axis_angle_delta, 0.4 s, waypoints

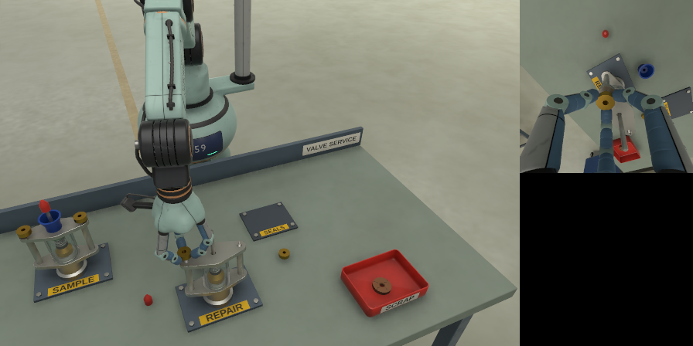R 598 -175 978, 0 -1 -100, -51 86 -1, 23, tips 0 -21 146, 17 9 145, -16 9 145. Base. Camera 1126 -243 1566, -73 31 -61, 40 92 0

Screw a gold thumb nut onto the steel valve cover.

position: 0.0 0.0 -0.9; gripper: 0.8; thumb: 0.0 0.8 -0.3; index: -0.9 -0.6 -0.5; middle: 0.9 -0.6 -0.4
